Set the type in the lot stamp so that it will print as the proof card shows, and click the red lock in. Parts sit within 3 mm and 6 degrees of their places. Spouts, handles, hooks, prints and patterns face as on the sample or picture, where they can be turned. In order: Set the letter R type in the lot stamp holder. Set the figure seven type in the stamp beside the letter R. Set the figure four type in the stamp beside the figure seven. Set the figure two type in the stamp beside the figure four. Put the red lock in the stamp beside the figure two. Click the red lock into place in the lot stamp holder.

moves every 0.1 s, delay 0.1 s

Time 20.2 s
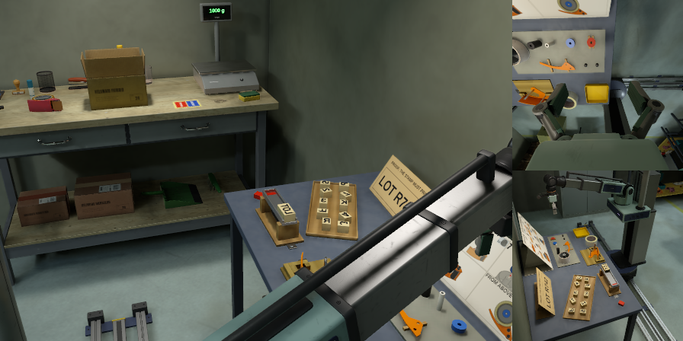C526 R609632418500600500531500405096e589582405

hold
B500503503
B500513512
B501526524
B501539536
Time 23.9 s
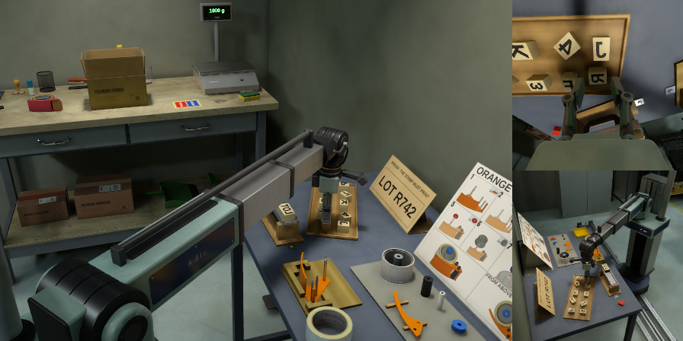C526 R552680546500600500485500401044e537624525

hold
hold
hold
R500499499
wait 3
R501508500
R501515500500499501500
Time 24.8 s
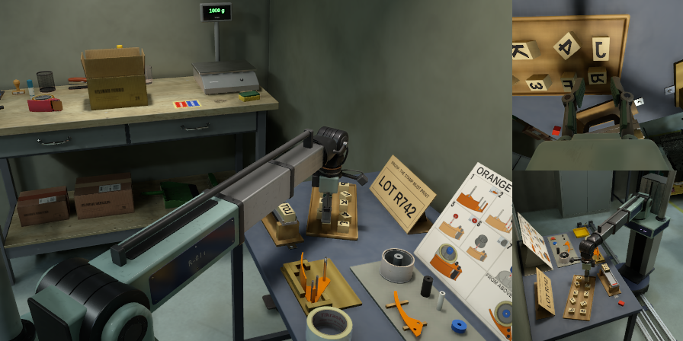C526 R552680545500600500485500401044e537624525

R501517500
R500513500500500500460
R499507500500500500460
R499503500500500500460
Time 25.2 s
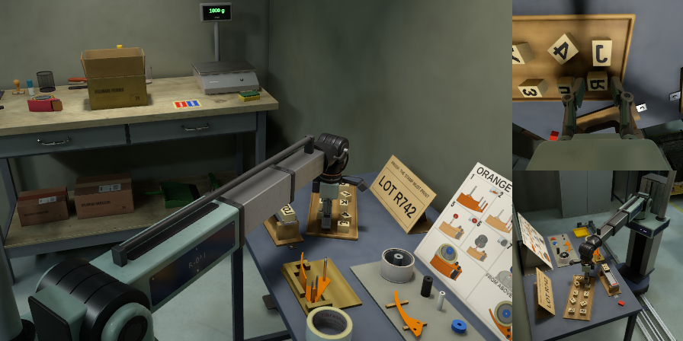C526 R552685545500600500485500401041e537628525

R500501500500500500467
R500499500
R498492500
R495482501500502500500
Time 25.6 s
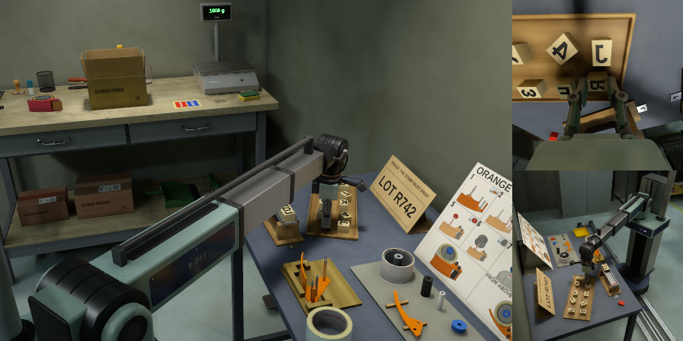C526 R552685545500600500485500401032e537628525

R487470501500508499500
R478462502501517497500
R468458503502529496500
R461460503503538495500
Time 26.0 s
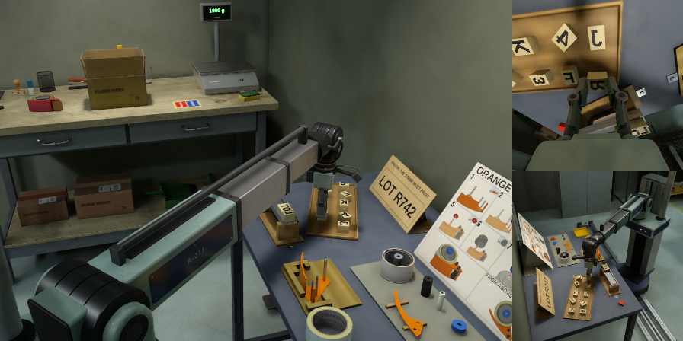C526 R547675546502600501473501404032e533621525

R458465504505544494500
R456471504506546494500
R455478504507547495500
R457484504507545495500
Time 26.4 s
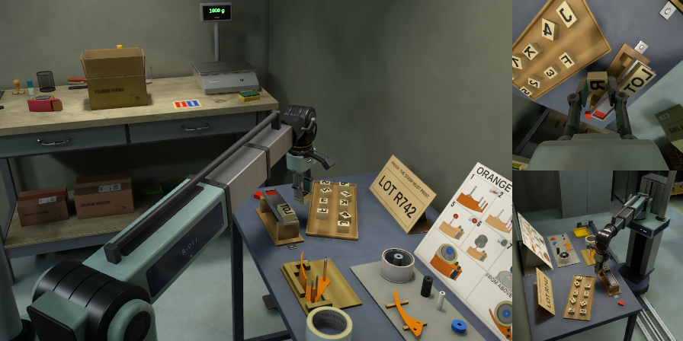C526 R532663547510599503429509430032e516610524

R461494503507538496500
R467504503506529497500
R478512502504518499500
R488515501
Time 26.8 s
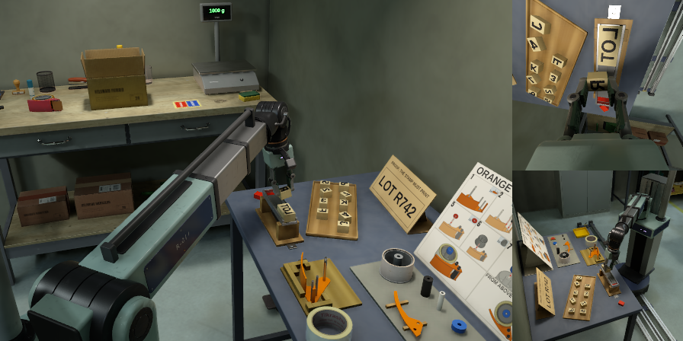C526 R519661549517598505407518467032e500608523

R495512501
hold
hold
hold
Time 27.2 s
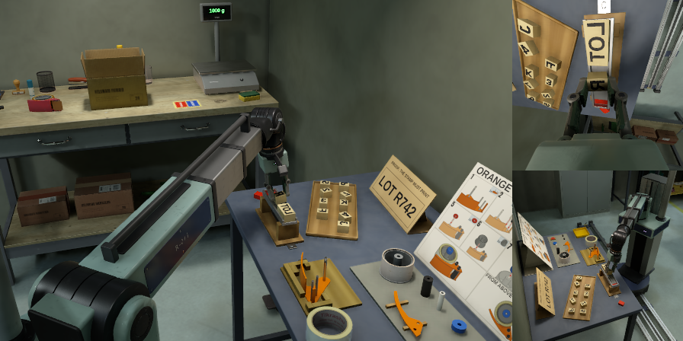C526 R517665549517598505406518472032e497612523

hold
R501501498
R501503497
R501505495
R501505495
R501505495
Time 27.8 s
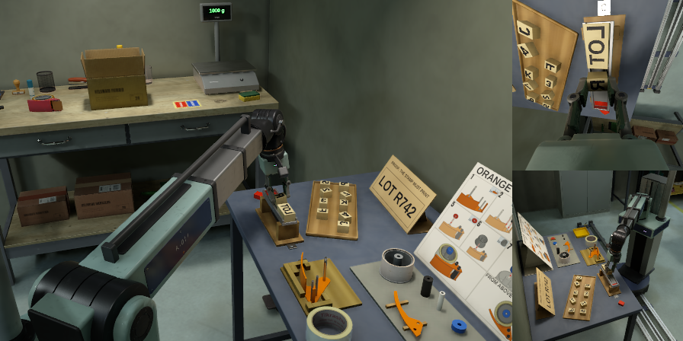C526 R517666548517598505406517472032e497612522

R500505496499500501500
R499504497498500503500
R500504498497500507500
R502504498497500510500
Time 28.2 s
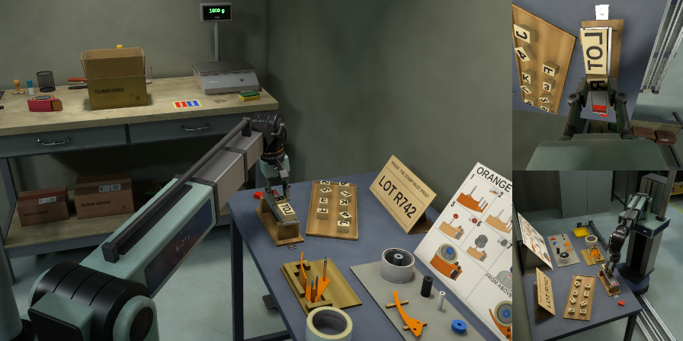C526 R517668547515599504405515471032e498614521

R503504497497500511500
R503504497497500510500
R503503498498500507500
R502503499498500504500
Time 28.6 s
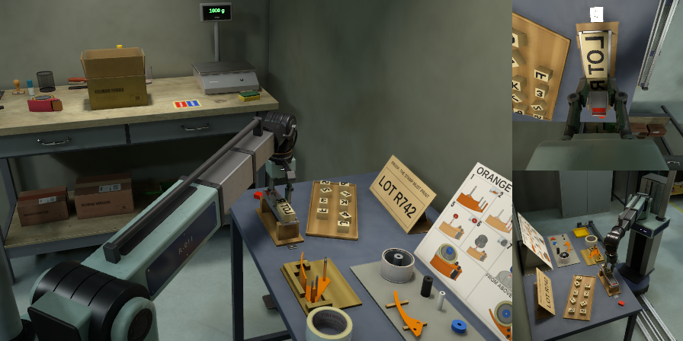C526 R518669546502600501404502471032e505614523

R502503499499500501512
R501502499
hold
hold
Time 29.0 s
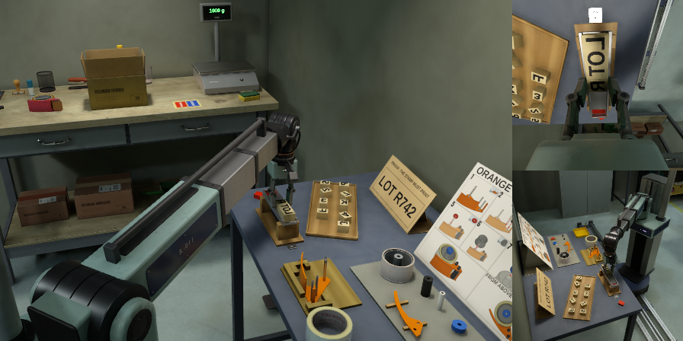C526 R519670546500600500404500471043e507615524

hold
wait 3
R503490502
R507482505500498500500
R518476513500489500500
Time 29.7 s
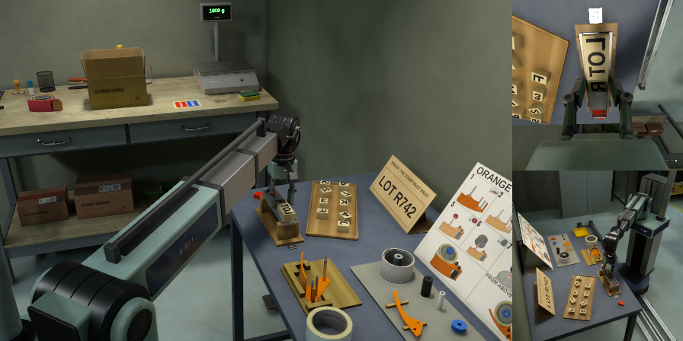C526 R519669546500600500404500471044e507615524

R529477522500479500500
R540483530500467500500
R545490534500458500500
R547498536500452500500
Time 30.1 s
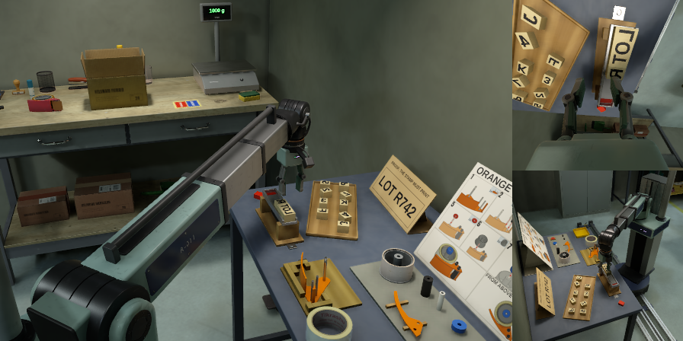C526 R527661552500600500412500452044e515607530

R548504536500450500500
R547508536500450500500
R547511535500450500500
R546514535500450500500
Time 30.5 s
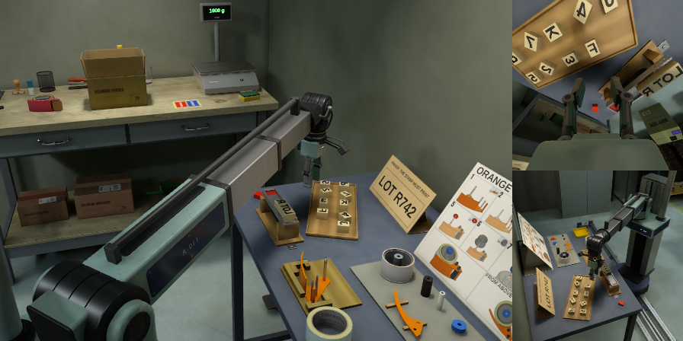C526 R544662564500600500453500412044e531608543

R546517535500451500500
R546521534500452500500
R545524533501456500500
R540527530501464500500
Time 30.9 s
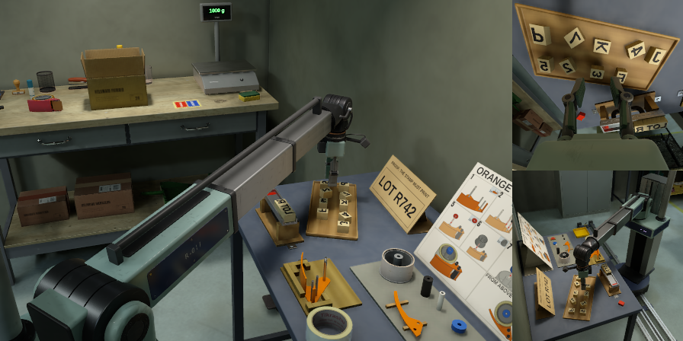C526 R560667576500600499511499401044e547612556

R532529525501473500500
R522527517500484500500
R513522509
R506514504
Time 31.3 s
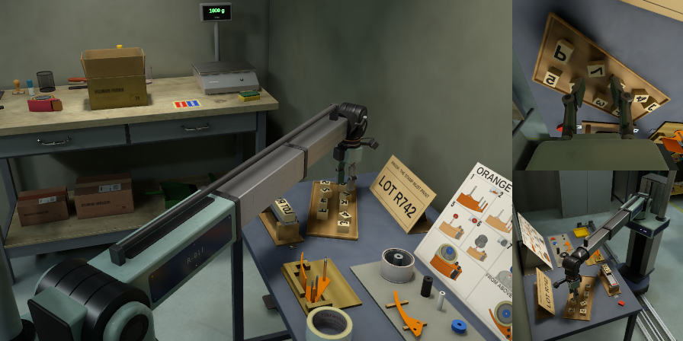C526 R573677585499600500546500411044e559621565

R502507501
hold
hold
hold
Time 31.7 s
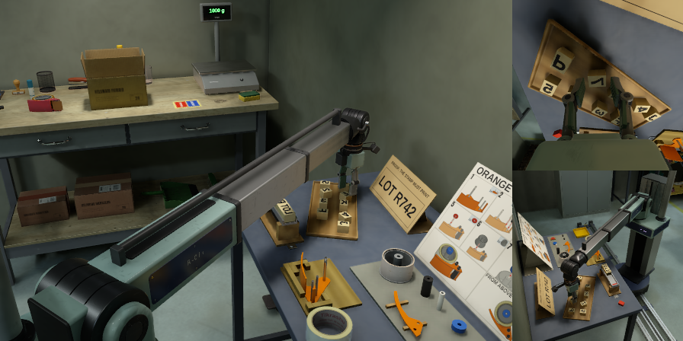C526 R574681586499600500547500412044e560624566

R499506500
R499512501500499499500
R499515501
R500513501500499500460
R500508500500500500460
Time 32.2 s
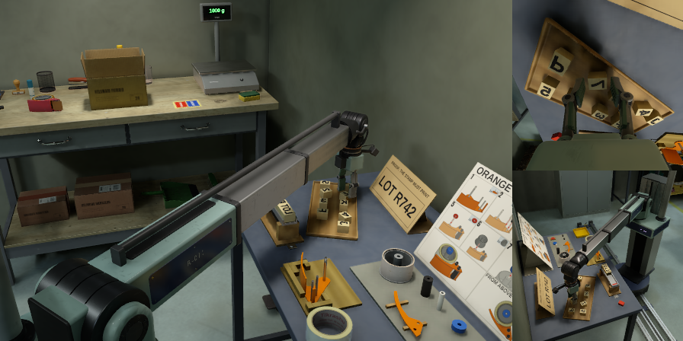C526 R574684587500600500548500412044e560627566

R500503499500500500460
R500501500500500500490
R500500499500500500490
R498493499500500500490
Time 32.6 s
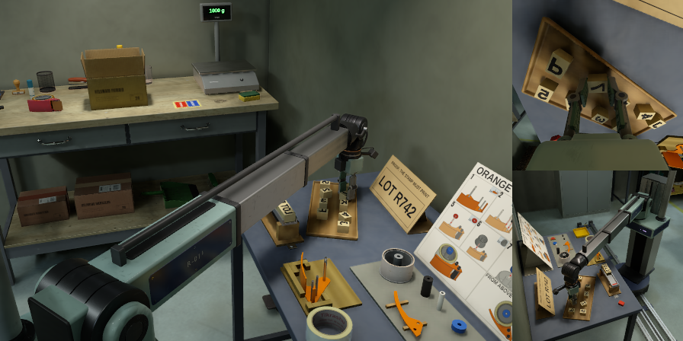C526 R574685587500600500548500412032e560628566

R495483497500499500500
R485470492500494499500
R475463486500488498500
R463461479501479497500
